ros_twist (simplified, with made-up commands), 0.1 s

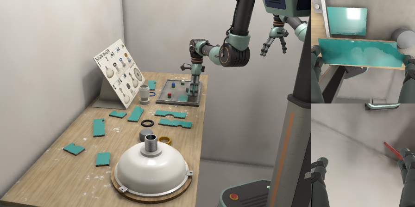R 432 -237 203, 0 0 -100, 0 100 0, 126, tips 0 -75 146, 12 74 147, -12 74 147. L 389 279 59, -3 5 -100, 87 -49 -5, 126, tips 0 81 142, 12 -80 143, -12 -80 143. Base. Camera -863 907 643, 86 -28 -43, -31 -95 -1

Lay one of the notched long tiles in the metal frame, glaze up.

right_twist: {linear: {x: 0.000, y: 0.000, z: 0.000}, angular: {x: 0.00, y: 0.00, z: 0.00}}
right_gripper: {position: 0.126}
right_thumb: {thumb_x: 0.000, thumb_y: 0.000, thumb_z: 0.000}
right_index: {index_x: 0.000, index_y: 0.000, index_z: 0.000}
right_middle: {middle_x: 0.000, middle_y: 0.000, middle_z: 0.000}
left_twist: {linear: {x: 0.008, y: -0.006, z: -0.041}, angular: {x: 0.00, y: 0.00, z: 0.05}}
left_gripper: {position: 0.126}
left_thumb: {thumb_x: 0.000, thumb_y: 0.000, thumb_z: 0.000}
left_index: {index_x: 0.000, index_y: 0.000, index_z: 0.000}
left_middle: {middle_x: 0.000, middle_y: 0.000, middle_z: 0.000}
cmd_vel: {linear: {x: 0.000, y: 0.000}, angular: {z: 0.00}}
